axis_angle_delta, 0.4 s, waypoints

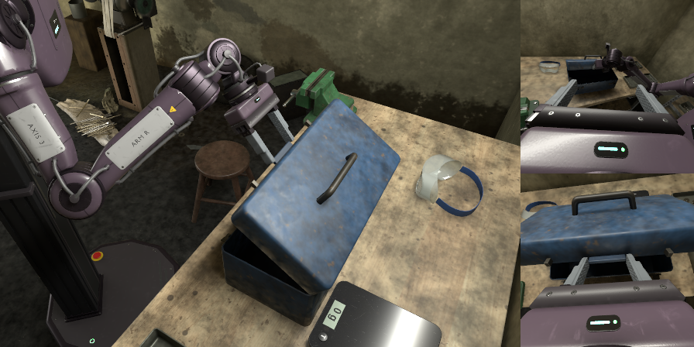R 546 -333 253, 45 -46 -77, -71 -70 0, 70. L 402 31 501, 28 -90 -35, -92 -35 16, 110. Camera 362 -947 786, 17 71 -69, 97 -24 -1

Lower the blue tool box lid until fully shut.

right position: -1.9 2.0 -6.9; rotation: -0.80 -0.60 -0.01 1.7; gripper: 5.9
left position: 0.1 -0.1 0.0; rotation: 0.66 -0.72 0.24 0.1
